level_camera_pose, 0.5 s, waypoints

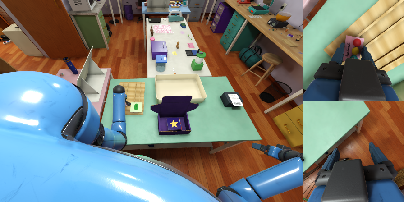R 620 663 119, 20 91 37, 88 0 -47, 94. L -256 795 517, -19 96 21, 75 0 66, 54. Base. Head 28 56. Camera 838, 0 83 56, 100 0 0
R655666280520591537588500453094 L436699379481596521575500566054 B500500500 E500500

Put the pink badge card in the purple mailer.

L442687371486597520582500558045 E499500
